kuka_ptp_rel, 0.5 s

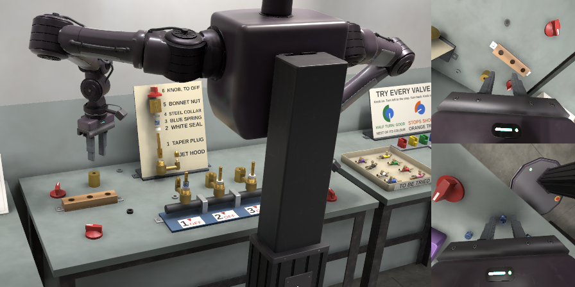R joints 58 69 -122 124 -36 -40 83, 195 -253 17, 0 0 -100, -70 72 0, 33. L joints 99 61 -123 103 -65 -1 -16, 442 326 155, 0 0 -100, -55 83 0, 37. Torso joints 846. Base. Camera -1121 741 896, 82 -42 -40, -43 -90 6

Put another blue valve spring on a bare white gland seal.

R: PTP_REL {A1 -0.24, A2 -0.38, A3 -0.04, A4 -0.57, A5 0.39, A6 0.17, A7 -0.17}
R: GRIP(13.2)
